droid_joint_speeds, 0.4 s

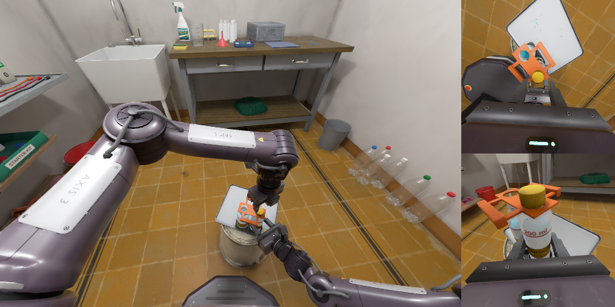R joints 19 58 -91 112 42 -13 -139, 405 -112 491, 80 46 -39, 50 -86 0, 50. L joints 99 -7 -104 84 -76 11 32, 406 -112 630, 0 0 -100, 50 -86 0, 42. Torso joints 434. Base. Camera 136 -2 1149, 72 0 -69, 0 -100 0

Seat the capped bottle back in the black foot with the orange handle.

[-0.01, -0.04, 0.00, -0.05, 0.01, 0.01, 0.01, 0.58, 0.00, 0.00, 0.00, 0.00, 0.00, 0.00, 0.00, 0.62, 0.000, 0.000, 0.000, 0.000]
